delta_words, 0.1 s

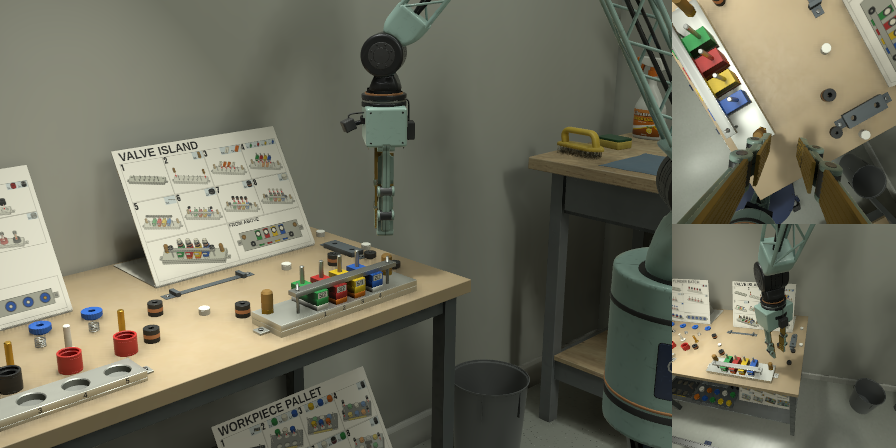R 89 498 1704, -1 100 -1, -4 1 100, 44. Base. Camera 621, -1 28 96, 100 2 0

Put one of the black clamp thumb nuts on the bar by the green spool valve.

R right 9 down 4 away 18 tipaway 1 ccw 18
